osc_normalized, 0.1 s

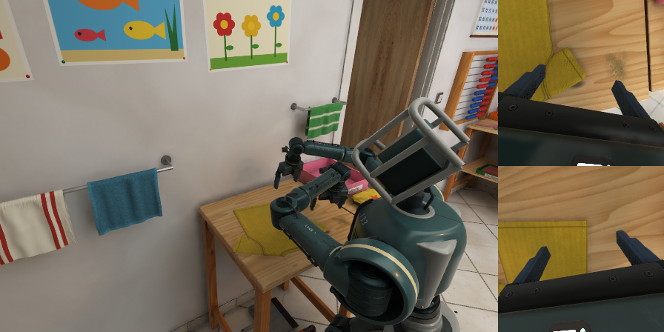R 563 -286 126, 23 -10 -97, -32 -95 2, 110. L 338 -237 113, 24 -25 -94, -70 -71 1, 110. Base. Camera -16 735 762, 56 -71 -43, -78 -62 1

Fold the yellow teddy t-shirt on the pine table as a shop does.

[0.011, 0.003, -0.046, 0.000, 0.007, -0.007, -0.54, 0.007, -0.001, -0.038, 0.007, 0.007, 0.000, -0.54, 0.000, 0.000, 0.000]
